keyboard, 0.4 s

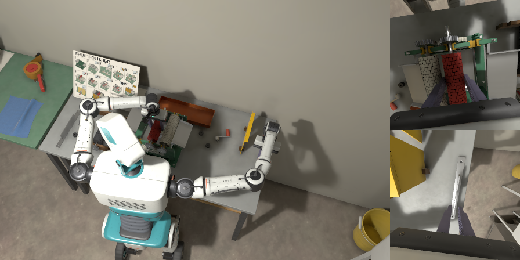R 390 1738 864, -8 97 -24, 94 -1 -35, 19. L -179 1687 1052, 2 100 4, -96 0 29, 57. Base. Camera 1832, 2 85 52, 100 -2 0

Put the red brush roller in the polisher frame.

L> f8 s2 k2 j1 x10
